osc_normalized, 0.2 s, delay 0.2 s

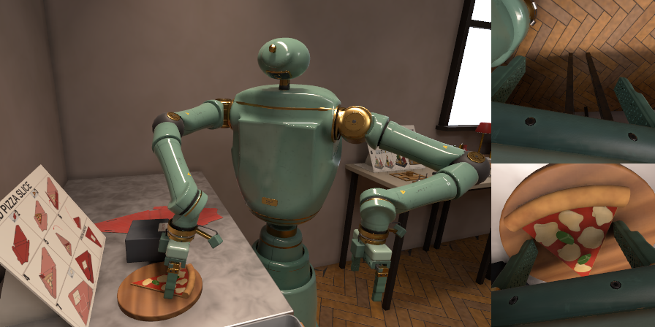R 578 -78 28, 11 -17 -98, 84 54 0, 94. L 320 345 11, 0 1 -100, 85 52 1, 110. Base. Camera 1064 354 506, -86 -43 -27, -45 89 3

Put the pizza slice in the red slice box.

[-0.005, 0.002, 0.030, 0.000, 0.000, 0.000, -0.64, 0.000, 0.000, 0.000, 0.000, 0.000, 0.000, -1.00, 0.000, 0.000, 0.000]
